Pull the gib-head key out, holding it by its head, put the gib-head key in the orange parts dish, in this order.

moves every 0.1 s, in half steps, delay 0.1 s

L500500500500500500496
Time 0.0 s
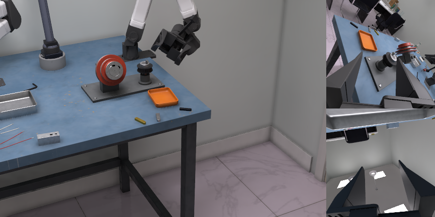C529 R350680637564517425575510566075 L508682707476517404414451512075

L495502497504508485500
L489502494508522460495
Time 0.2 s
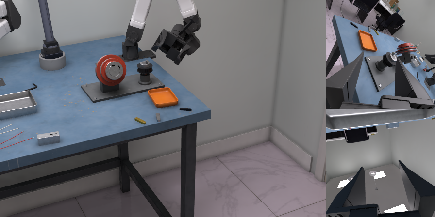C529 R350680637564517425575510566075 L508682706476517404414451513071

L484500490512534439500
L480498489515540429496
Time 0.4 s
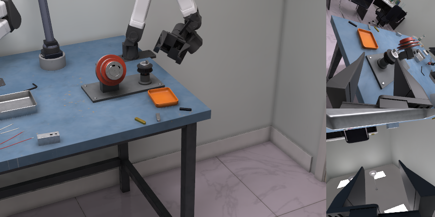C529 R350680637564517425575510566075 L507683706471524407409463519066

L472496488516542426500
L469494487516542426496
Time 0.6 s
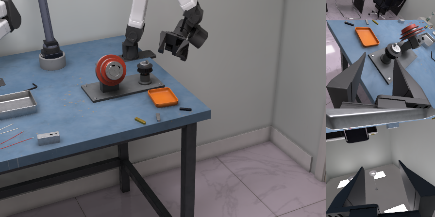C529 R350680637564517425575510566075 L504682704466536413406483530062

L469492487516542426500
L471490486518542426495
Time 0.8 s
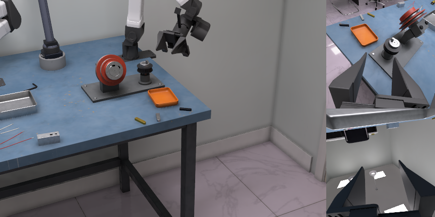C529 R350680637564517425575510566075 L501682703464548420409502542058

L471488486518542426500
L471486485516542426496
